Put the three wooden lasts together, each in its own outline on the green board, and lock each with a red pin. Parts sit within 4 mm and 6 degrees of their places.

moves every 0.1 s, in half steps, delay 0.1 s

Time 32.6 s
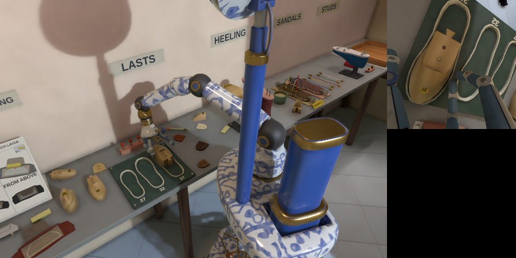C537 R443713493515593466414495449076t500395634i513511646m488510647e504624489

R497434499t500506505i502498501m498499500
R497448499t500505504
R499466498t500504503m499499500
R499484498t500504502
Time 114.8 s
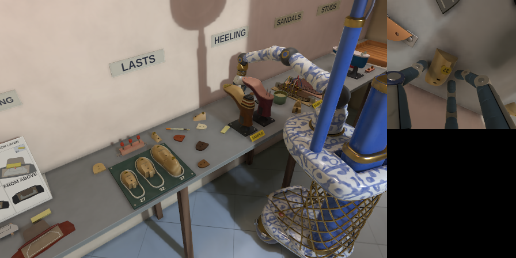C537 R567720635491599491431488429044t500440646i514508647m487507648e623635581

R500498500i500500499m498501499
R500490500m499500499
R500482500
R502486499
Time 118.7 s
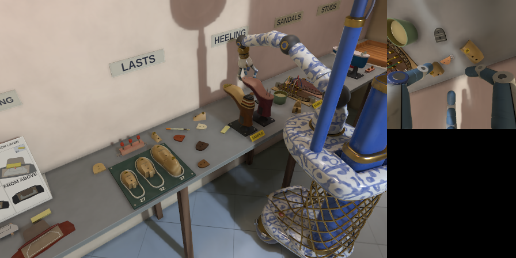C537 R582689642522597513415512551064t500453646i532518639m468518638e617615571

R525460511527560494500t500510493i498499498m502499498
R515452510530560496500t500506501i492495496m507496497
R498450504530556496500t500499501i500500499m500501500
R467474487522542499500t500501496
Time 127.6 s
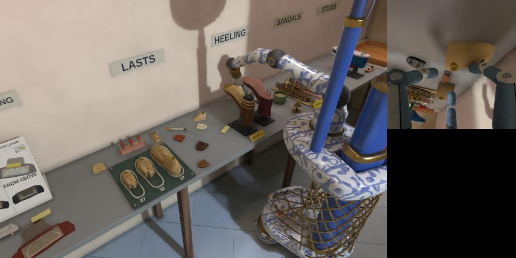C537 R576715641536590524463491592062t500464637i541520640m469518637e602631567

Ri491498497
hold
R500500500
Ri498500499m500500499
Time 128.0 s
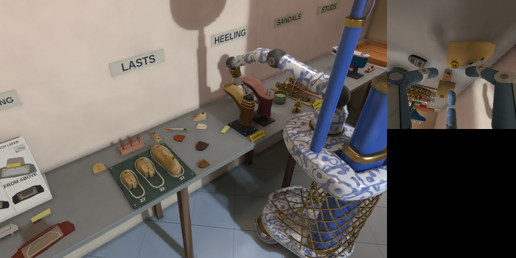C537 R576714641537590523463491592056t500464637i532518638m469518637e602631567

R496496500500498500500t500501501i497499500m501499500
R490488503502496499500t500503500i494497498m505497498
R487484505502494499500t500501499i499500499m500500499
R487484505500494500500
R492490502
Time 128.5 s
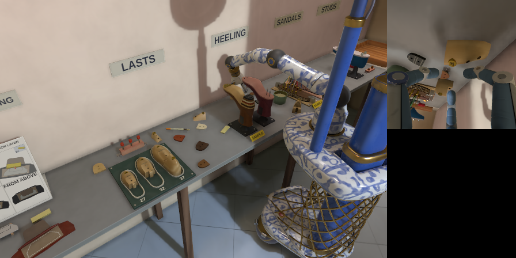C537 R574712641537590525460491591050t500466638i528516636m472516636e602631567

hold
hold
R498508501502498499500
R497516502
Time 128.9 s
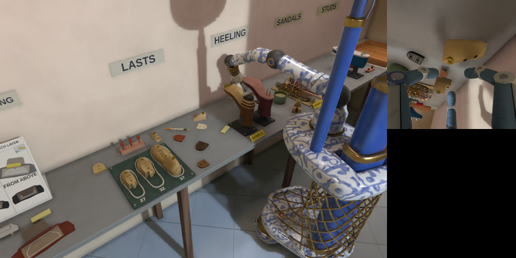C537 R573711642536590525459491591054t500465637i530518636m469518636e601631567

R498520501
R500518500
R500514500
R499510498
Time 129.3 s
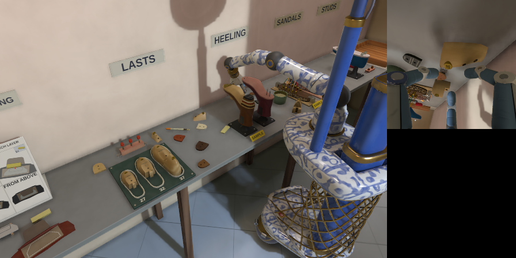C537 R573715642536590526458491590054t500465637i530518636m469518636e601634567

R500506500
hold
hold
hold
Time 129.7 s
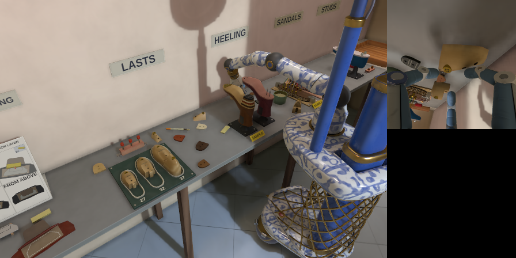C537 R573716642536590526458491590054t500465637i530518636m469518636e601635567

hold
R502502499498500501500
R503504498
R503504498
R502504499500502500500
R500506500
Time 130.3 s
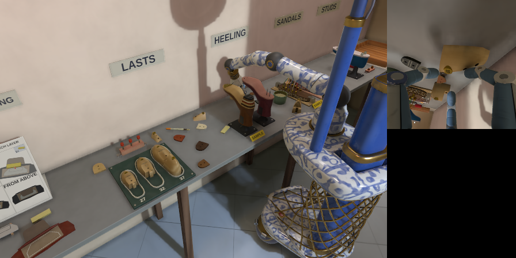C537 R573717642536590525458491590054t500465637i530518636m469518636e601635567

R500506500
R500506500
hold
R500498500
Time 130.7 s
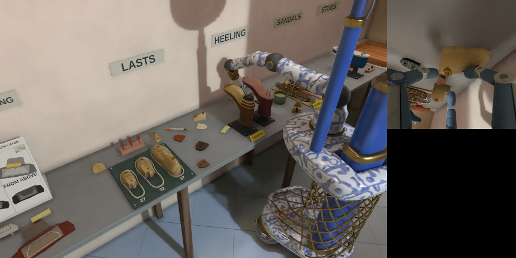C537 R573718642536590525459491591054t500465637i530518636m469518636e601636567

hold
hold
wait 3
Rt500501498i498498497m503498497
Rt500504496i496497497m505497497
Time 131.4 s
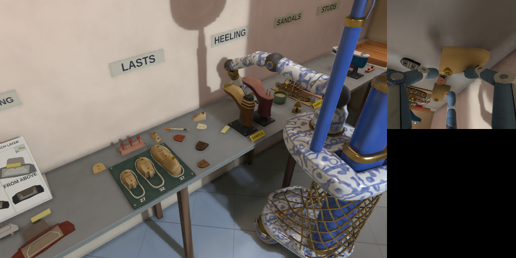C537 R573718642536590525459491591054t500465637i530518636m469518636e601636567

hold
Rt500504498i497498499
Ri501501500
Rt500500502i498499499m504498498
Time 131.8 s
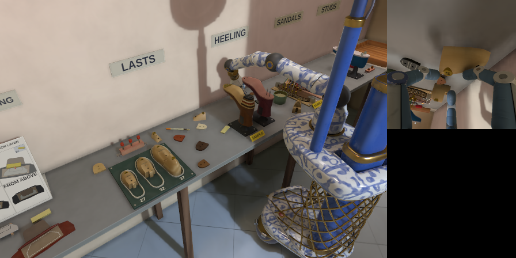C537 R573718642536590525459491591046t500468633i527516634m474515633e601636567

Rt500505500i492495496m509495495
Rt500509498i487491493m514492492
Rm511494494
Rt500499499i504502502m493504504
